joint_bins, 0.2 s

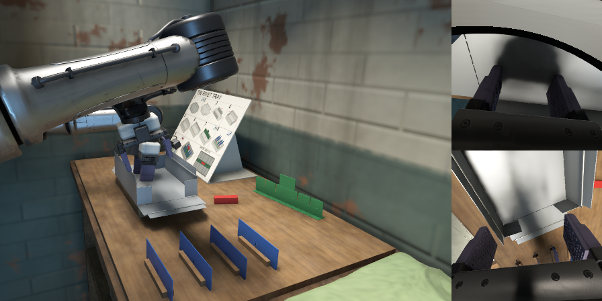R joints 107 20 -110 101 -92 77 23, 536 -58 959, 24 -12 -96, 81 -53 26, 94. L joints 75 10 -72 58 72 -103 18, 632 71 866, -14 7 -99, -45 -89 0, 64. Torso joints 255. Camera -37 -682 1203, 80 54 -26, 57 -82 3

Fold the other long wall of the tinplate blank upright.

127 139 133 128 140 126 162 255 128 128 128 128 128 128 128 174 128
